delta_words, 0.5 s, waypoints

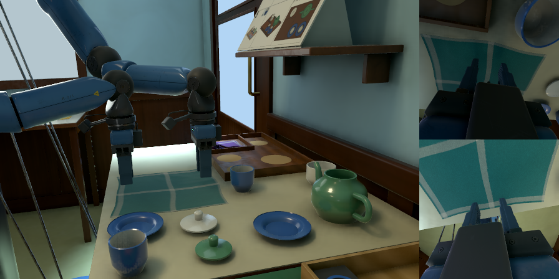R -216 280 770, 0 100 -1, 19 -1 -98, 40. L -24 282 807, -1 100 -1, 19 0 -98, 40. Base. Camera 1088, -1 24 97, 100 3 0

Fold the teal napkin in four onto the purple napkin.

R right 1 down 32 near 3 tipaway 0 L right 1 down 31 near 3 tipaway 0 B500500500
